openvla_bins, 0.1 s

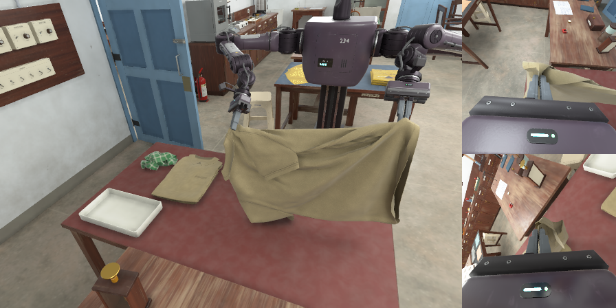R 9 -104 1070, -25 94 -23, -36 13 92, 3. L 512 -99 818, -25 94 -22, -92 -16 36, 4. Base. Camera 932, -7 -83 -55

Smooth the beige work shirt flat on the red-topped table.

124 126 119 124 127 131 0 125 126 119 123 127 130 0 128 128 128
